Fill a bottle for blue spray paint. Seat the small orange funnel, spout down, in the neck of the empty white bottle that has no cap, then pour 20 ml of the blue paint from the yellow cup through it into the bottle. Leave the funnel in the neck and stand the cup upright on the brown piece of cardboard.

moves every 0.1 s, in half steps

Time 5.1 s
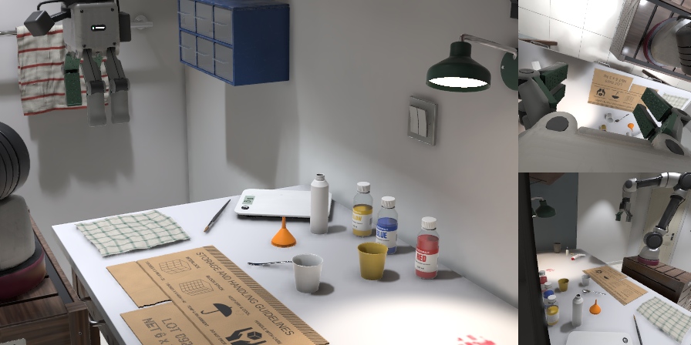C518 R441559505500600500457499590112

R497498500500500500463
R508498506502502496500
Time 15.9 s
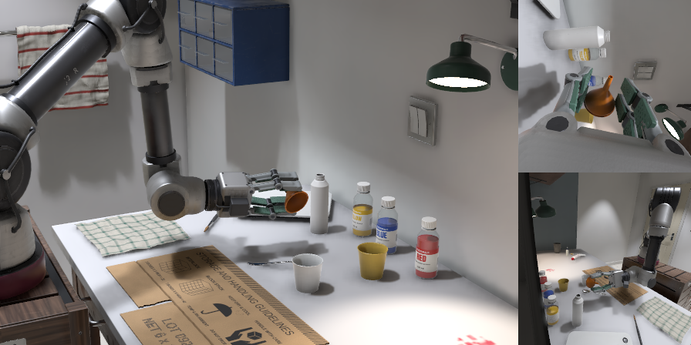C518 R509633633597508524515406468051

R490468516426492460500
R493468516426494460500
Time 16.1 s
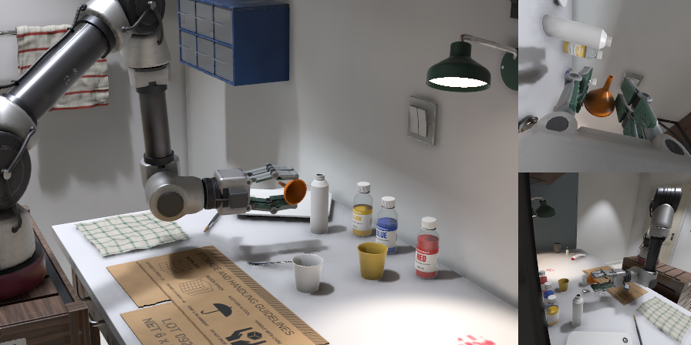C518 R508630635596500527500400501051

R497468524428496459500
R511466535428498459500
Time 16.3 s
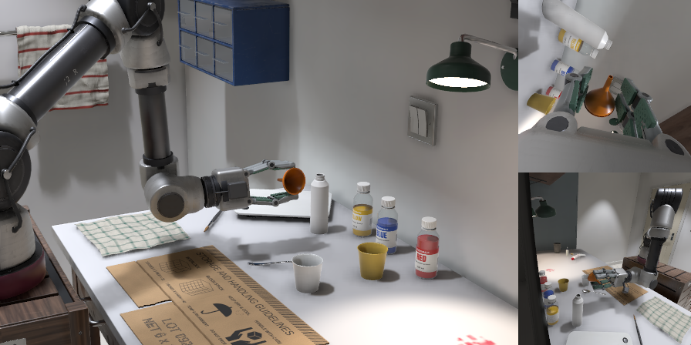C518 R507627637596495529487404526051

R526466549427500457500
R539466558428504456500
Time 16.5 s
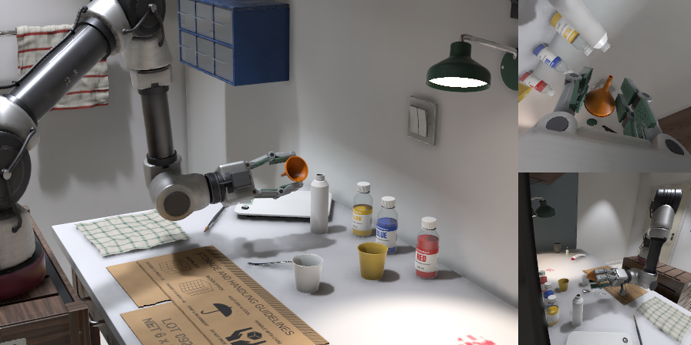C518 R510623642594489531474417549051

R546468563428506456500
R548474559430508455500
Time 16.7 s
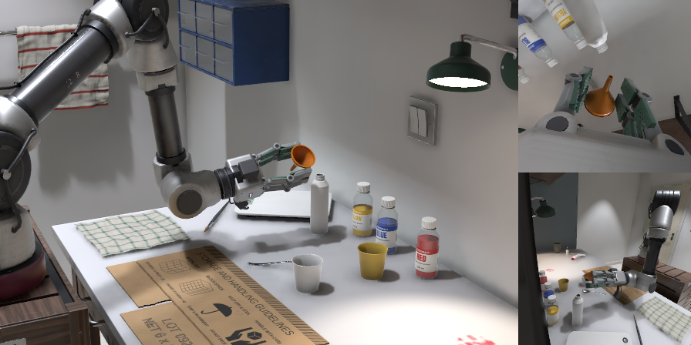C518 R513621647593484532466430563051

R546482550431508456500
R538496536437510457500
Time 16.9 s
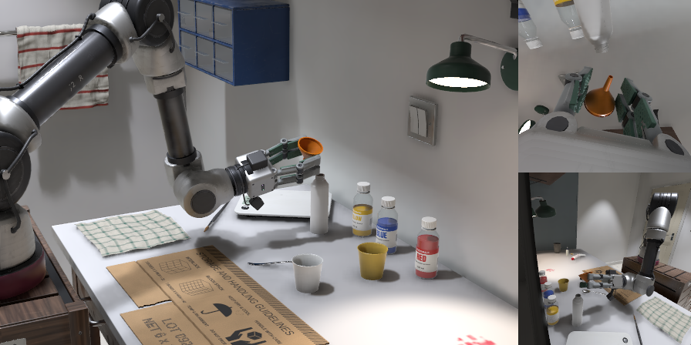C518 R520619654591478535459460582051

R532502522443510462500
R523508512456510470500
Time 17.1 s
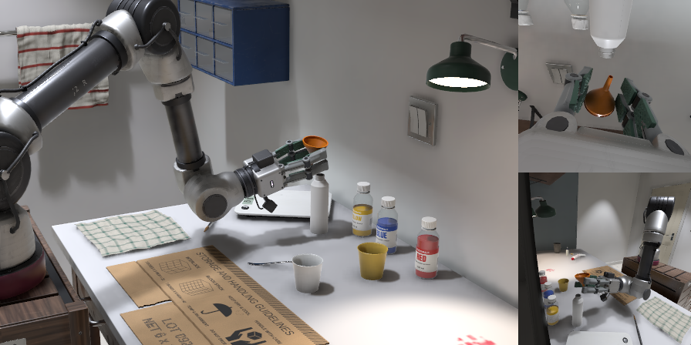C518 R523619657589473537458483589051

R515504505471508478500
R506502500485504489500
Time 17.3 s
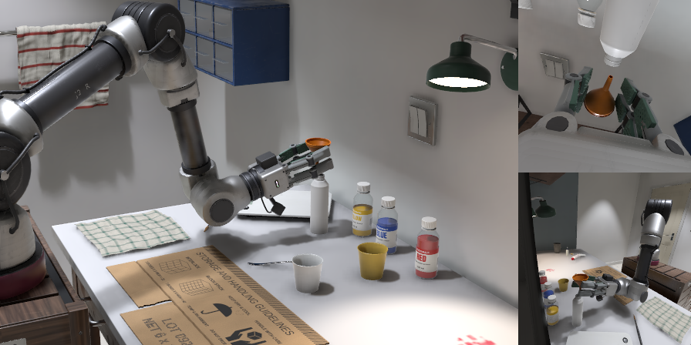C518 R525620658588470538460498592051

R502500499
hold
